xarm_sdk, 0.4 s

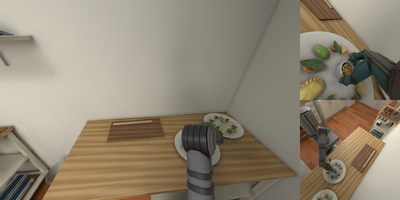R 483 -219 37, 0 0 -100, 100 0 0, 46, tips 13 9 105, 20 68 106, 5 68 106. Base. Camera 29 150 689, 85 -8 -52, -9 -100 0
arm.set_servo_cartesian([482.8, -219.4, 36.8, -180.0, 0.1, 89.8])
arm.set_gripper_position(490)
arm.move_thumb(12.5, 8.9, 104.9)
arm.move_index(20.2, 67.8, 106.0)
arm.move_middle(4.6, 68.1, 105.6)
base.move(0.0, 0.0, 0.0)

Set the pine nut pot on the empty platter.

arm.set_servo_cartesian([482.2, -221.1, 61.6, -180.0, 0.2, 89.8])
arm.set_gripper_position(748)
arm.move_thumb(12.5, -5.2, 104.9)
arm.move_index(20.2, 83.3, 105.6)
arm.move_middle(5.2, 83.0, 105.6)
base.move(0.0, 0.1, 0.0)
